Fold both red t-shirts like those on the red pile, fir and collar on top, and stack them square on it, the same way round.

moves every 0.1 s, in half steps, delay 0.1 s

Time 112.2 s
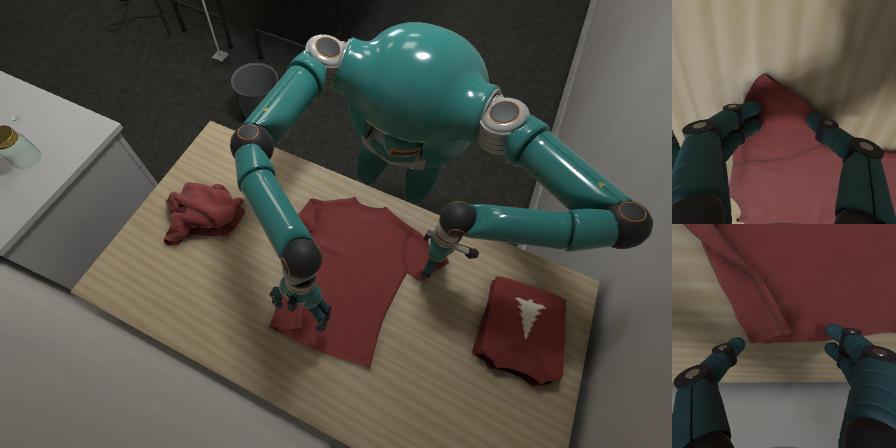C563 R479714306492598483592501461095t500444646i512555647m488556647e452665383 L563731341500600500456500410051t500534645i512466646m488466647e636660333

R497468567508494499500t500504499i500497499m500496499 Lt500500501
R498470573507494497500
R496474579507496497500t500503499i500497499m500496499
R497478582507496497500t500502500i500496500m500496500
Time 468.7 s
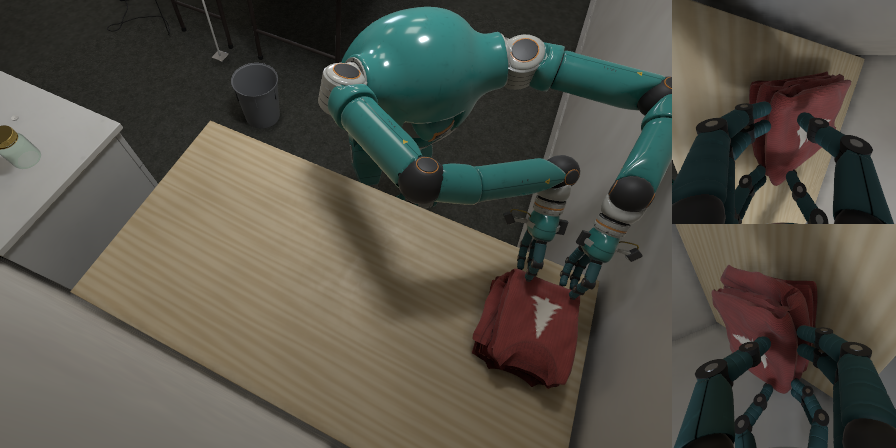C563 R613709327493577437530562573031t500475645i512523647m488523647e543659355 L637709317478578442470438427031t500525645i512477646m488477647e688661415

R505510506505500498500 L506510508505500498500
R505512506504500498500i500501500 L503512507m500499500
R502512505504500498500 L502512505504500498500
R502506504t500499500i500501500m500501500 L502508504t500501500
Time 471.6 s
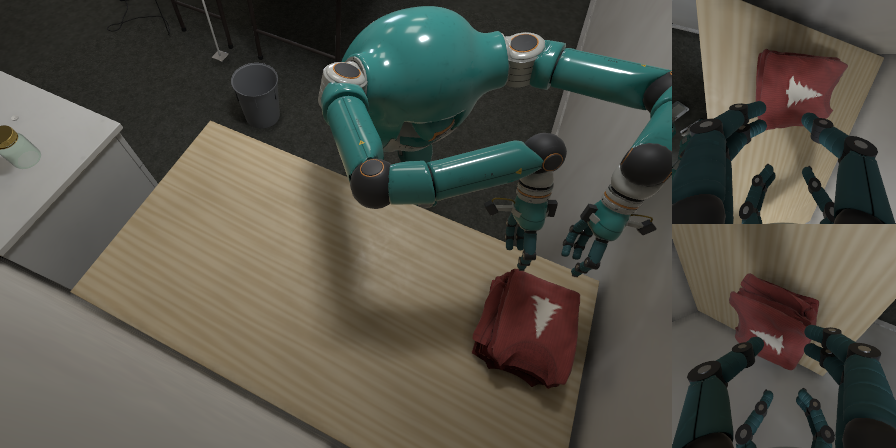C563 R597687327512588454513545589046t500468646i512531647m488531647e517651348 L627686323489591460472459413039t500529646i512472647m488473647e678648404

R474514472493470499500e445510494
R476516471493472499500t500496500i500503500m500503500
R476518471493472499500t500497500i500503500
R478518475493470499500t500497500i500504500m500504500 L500500500
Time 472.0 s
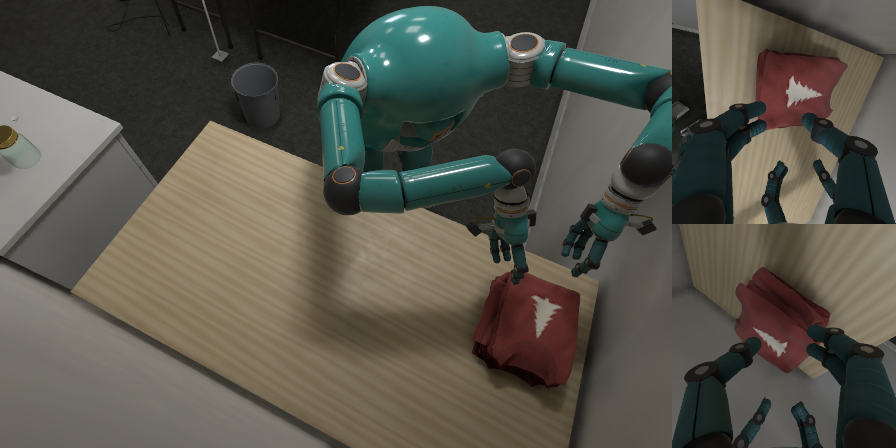C563 R591690321524585453494550587052t500465646i512534647m488534647e504654346 L627685323489591460472459413039t500529646i512472647m488473647e678648404

R480518474492470497500t500498500
R481520473492470497500t500497500i500503500m500504500
R481522473493470499500
R482522475493470499500t500496500i500504500m500503500
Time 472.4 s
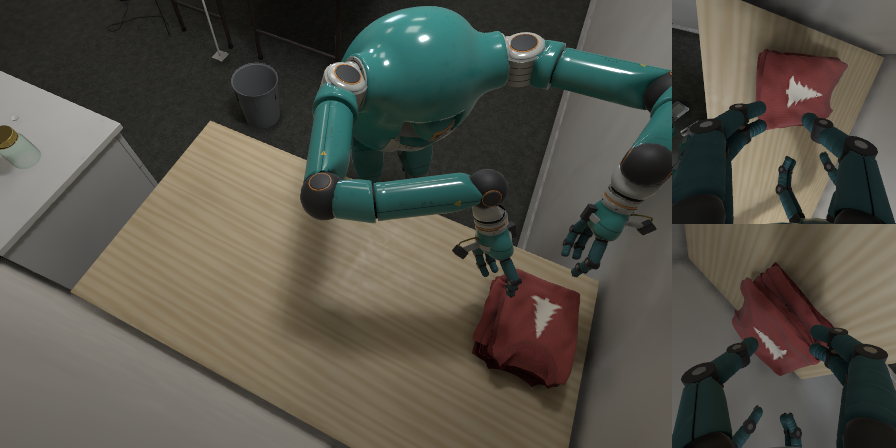C563 R587694315536582455475555580058t500462646i512537647m488537647e493659346 L627685323489591460472459413039t500529646i512472647m488473647e678648404

R484522474492472497500i500503500
R486522473490472498500t500497500i500503500m500503500
R487524475488472497500
R489526476485474496500
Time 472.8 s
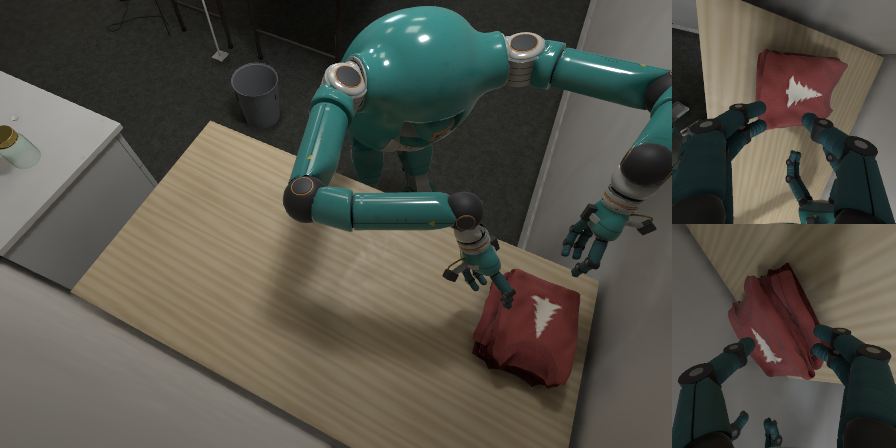C563 R583699308547578459458561567066t500458646i512541647m488541647e483666347 L627685323489591460472459413039t500529646i512472647m488473647e678648404

R491530475483476497500t500499500i500501500
R494532476481478496500t500499500i500501500m500501500
R495534478482478495500
R497534479482478495500t500499500i500501500m500501500
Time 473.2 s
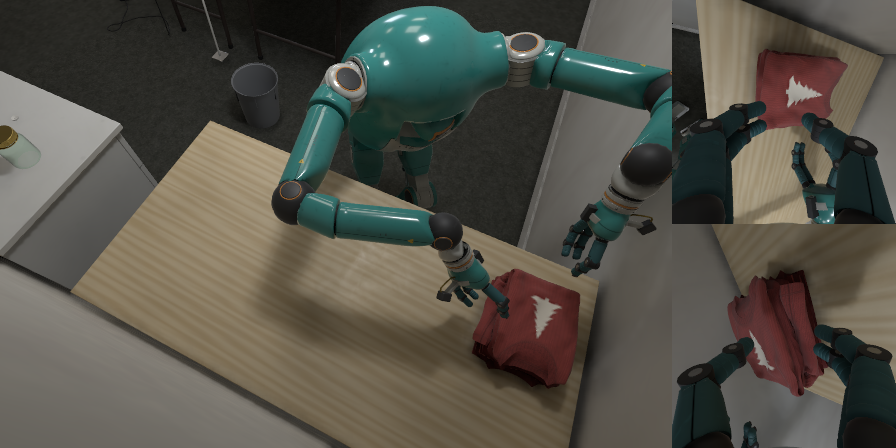C563 R582705304556572459450569552067t500457646i512541647m488542647e478670349 L627685323489591460472459413039t500529646i512472647m488473647e678648404

R500528480485482496500i500501500
R500522485488488497500
R500514491492492497500
R499510494497494497500
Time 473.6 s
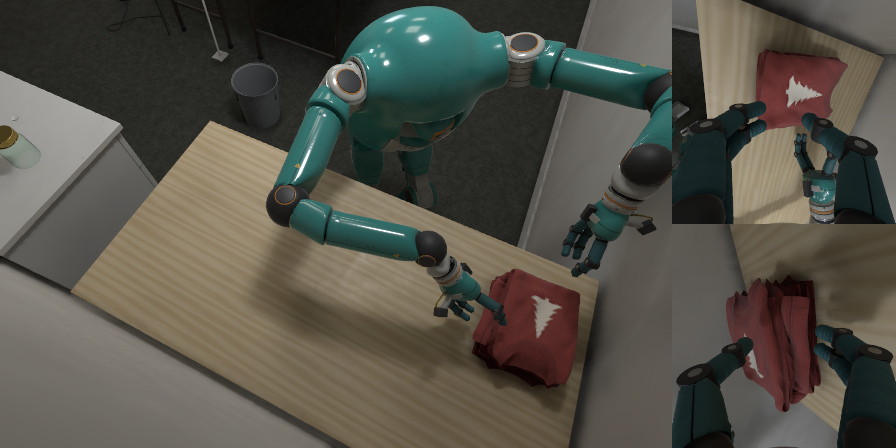C563 R582711300563566459446575537069t500456646i512542647m488542647e475675350 L627685323489591460472459413039t500529646i512472647m488473647e678648404

hold
hold
hold
R502498499
R504496498
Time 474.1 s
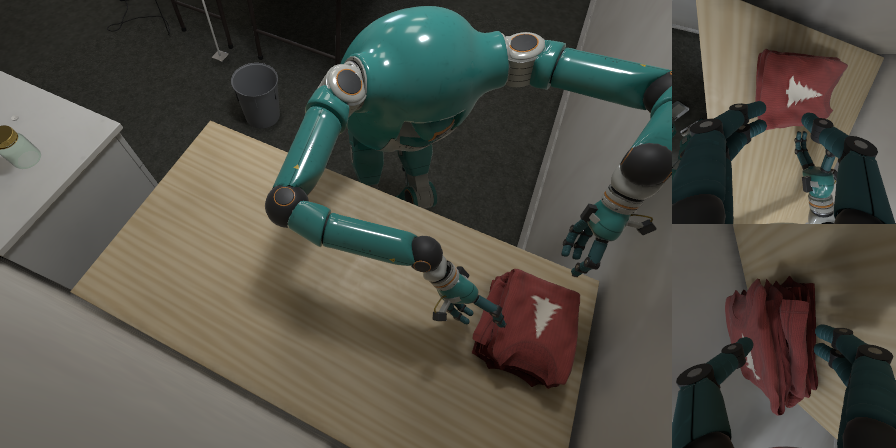C563 R582712299565564460446577534069t500456646i512542647m488542647e475676350 L627685323489591460472459413039t500529646i512472647m488473647e678648404

R506492495
R509490491
R512490492
R514492492
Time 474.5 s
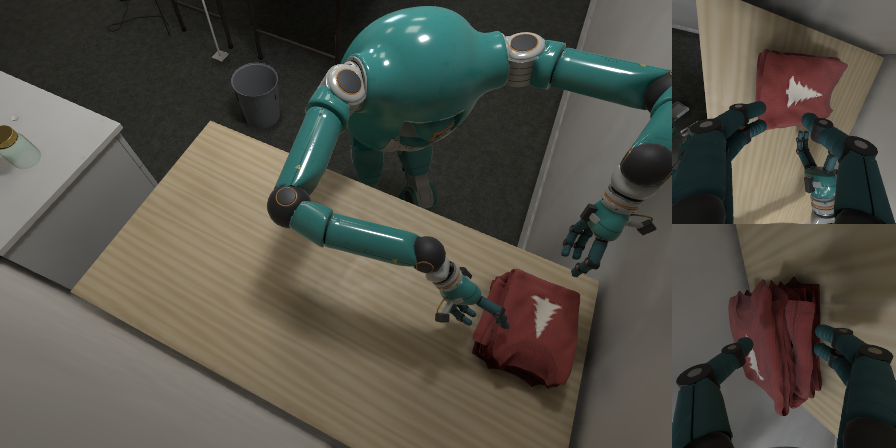C563 R584711298565564460446577534069t500456646i512542647m488542647e477675349 L627685323489591460472459413039t500529646i512472647m488473647e678648404

R513494490498500501500
R511498491
R511500491
R512502492
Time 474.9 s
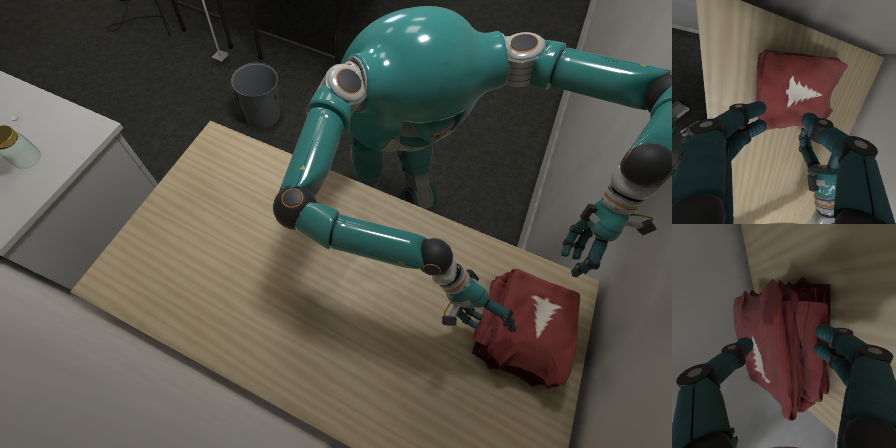C563 R586710296565564459445577534069t500456646i512542647m488542647e479675348 L627685323489591460472459413039t500529646i512472647m488473647e678648404

R512504492
R514506492
R514508492
R512508492
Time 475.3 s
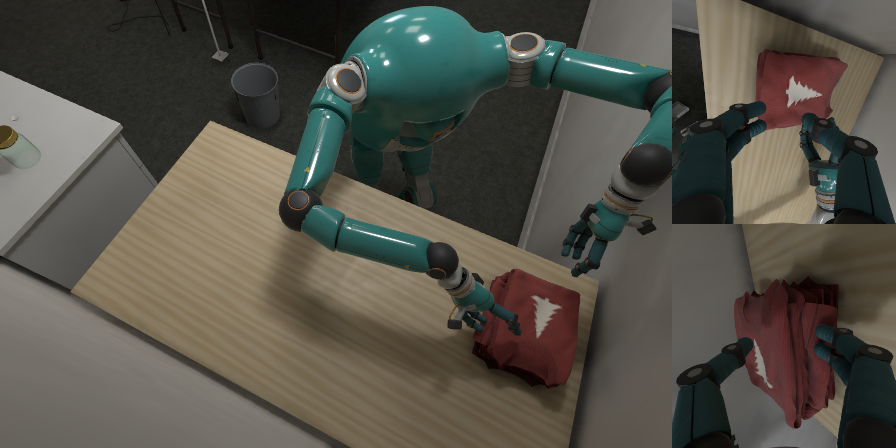C563 R589710294565564460445577534069t500456646i512542647m488542647e483676348 L627685323489591460472459413039t500529646i512472647m488473647e678648404

R513508494
R512510492
R514508492
R515506493m500501500
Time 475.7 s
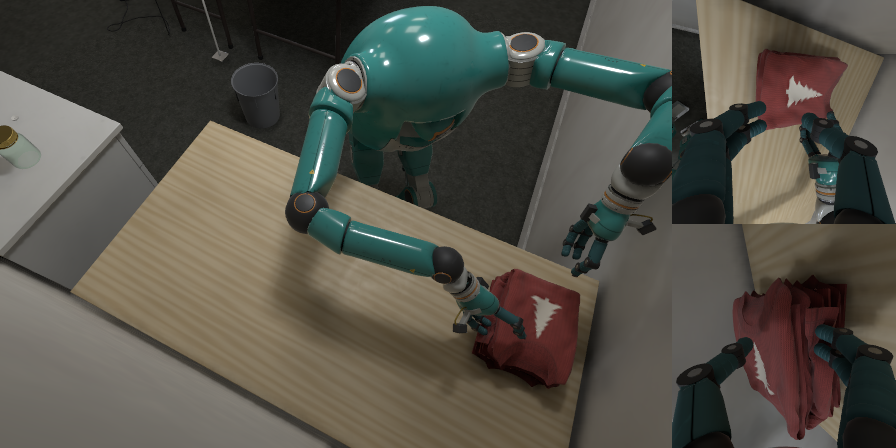C563 R592712293565564459445577534069t500456646i512542647m488542647e486677347 L627685323489591460472459413039t500529646i512472647m488473647e678648404

R516508493i500501500m500502500
R516506493
R516506493m500503500
R515508493i500502500m500503500e514500498
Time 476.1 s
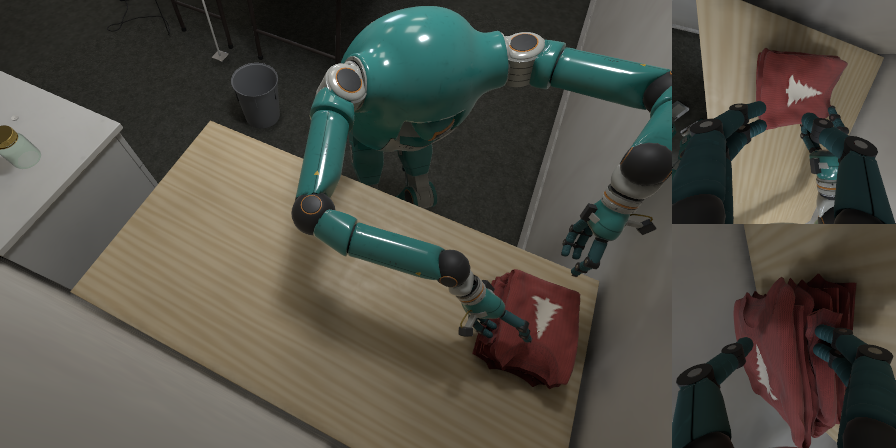C563 R594712291565564459445577534068t500456646i512542647m488541646e489677346 L627685324489591460472459413039t500529646i512472647m488473647e678648404

R510508493e510496498
R509506496m500504500
hold
Ri500502500
